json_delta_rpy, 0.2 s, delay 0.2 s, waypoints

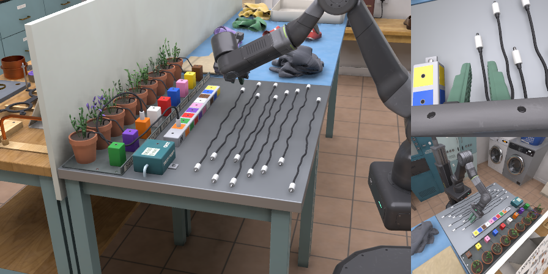R 589 -318 73, -14 -70 -70, -96 26 -7, 20. Base. Camera 535 1300 640, 9 -90 -43, -100 -9 -3

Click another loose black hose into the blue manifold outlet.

{"arm": {"position": {"x": -7.3, "y": -30.8, "z": -26.0}, "rotation": {"roll": -3.3, "pitch": 5.1, "yaw": 4.0}}, "base": {"forward": 0.2, "left": 0.4, "turn_left": 0.0}}
